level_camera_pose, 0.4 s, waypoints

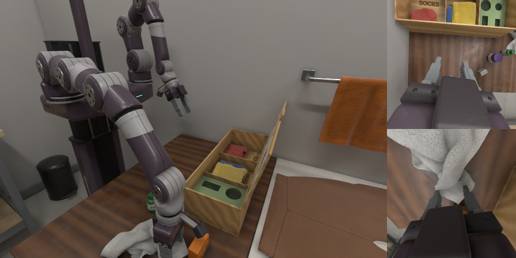R -60 508 330, 0 100 0, 37 0 93, 55. L -43 279 821, 41 86 -29, -59 1 -81, 49. Base. Camera 532, 0 41 91, 100 1 0
R485627332500600500537500593055 L489570455541586471441501419049 B500500500

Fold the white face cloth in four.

R485628332500600500537500593055
